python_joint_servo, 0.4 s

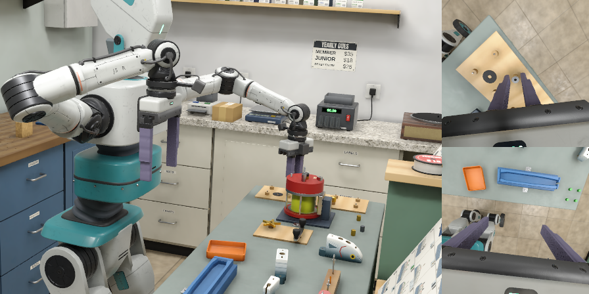R joints -23 109 54 118 121 -106 45, 320 -340 271, 0 0 -100, 0 -100 0, 128. L joints 109 67 -125 84 -81 74 -16, 469 470 30, 0 0 -100, 49 87 0, 26. Torso joints 369. Base. Camera 877 -1585 654, -31 92 -23, 94 33 5
right.servo_j([-0.401, 1.903, 0.948, 2.063, 2.104, -1.856, 0.788])
right.gripper.move(0.128)
left.servo_j([1.905, 1.169, -2.173, 1.470, -1.407, 1.293, -0.273])
left.gripper.move(0.026)
torso.move(0.369)
base.move(0.000, 0.000, 0.000)

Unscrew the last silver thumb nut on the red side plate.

left.servo_j([1.930, 1.176, -2.162, 1.477, -1.407, 1.327, -0.271])
left.gripper.move(0.031)
